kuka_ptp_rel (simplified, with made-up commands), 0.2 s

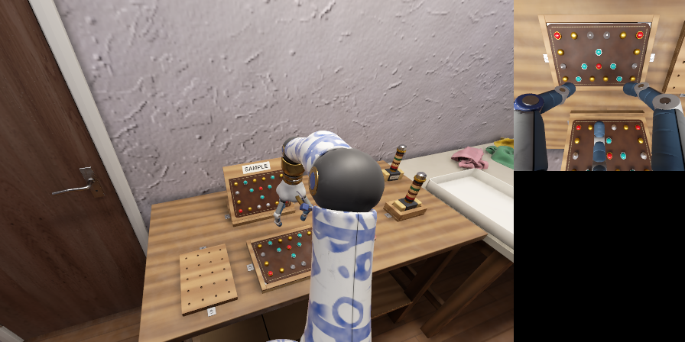R joints 26 26 9 93 -5 62 -74, 513 -153 164, -1 0 -100, 52 85 0, 80, tips 0 -48 147, 41 24 146, -41 24 147. Torso joints 537. Base. Camera 24 123 729, 78 -26 -57, -32 -95 0

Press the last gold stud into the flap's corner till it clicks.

END
